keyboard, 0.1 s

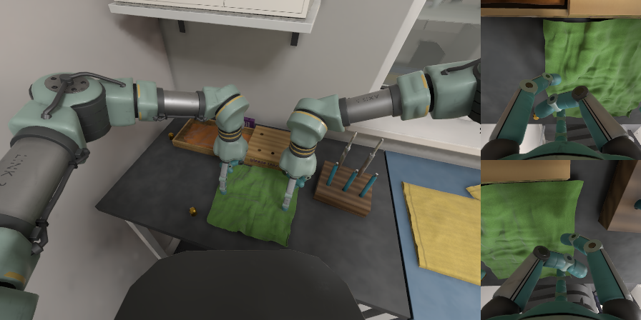R 147 510 366, 1 100 1, 63 0 -77, 58, tips 0 28 102, 7 4 147, -64 37 147. L -25 510 420, 1 100 2, 98 -1 21, 58, tips 0 -28 102, 7 -4 146, -65 -37 147. Base. Head -1 47. Camera 565, 0 74 68, 100 0 0

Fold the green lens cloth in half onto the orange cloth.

R> f5 L> f5 j1 x1
